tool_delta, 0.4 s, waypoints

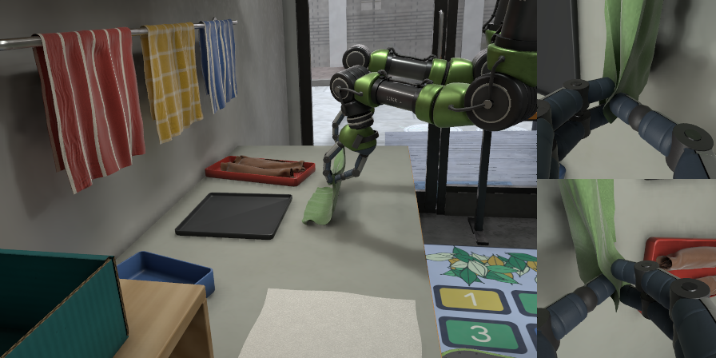R 183 355 1324, -50 86 12, -84 -51 20, 0, tips 0 -17 144, 12 -3 145, -12 0 145. L 146 393 1093, -43 90 10, 87 44 -22, 0, tips 0 -4 143, 12 -17 146, -12 -16 146. Base. Camera 515, -2 33 94, 100 6 0

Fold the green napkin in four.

R499453510508500500500t500510496i500493496m500493497 L500545512493501500500t500493497i500508498m500507498 B500500500
